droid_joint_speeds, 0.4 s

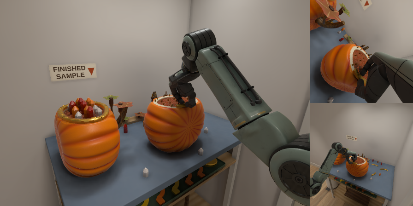R joints 14 11 121 -22 -93 -10, 555 -204 201, -12 -37 -92, 94 -35 1, 5, tips 23 38 129, 24 69 131, 8 54 78, -14 51 69. Torso joints 699. Base. Camera 220 336 414, 64 -70 -31, -73 -68 2

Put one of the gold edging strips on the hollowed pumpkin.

[0.00, 0.00, 0.00, 0.00, 0.00, 0.00, 0.93, 0.000, -0.012, 0.000, -0.001, 0.011, 0.001, 0.000, 0.000, 0.000, 0.000, 0.000, 0.000, 0.000, 0.000, 0.000, 0.000]
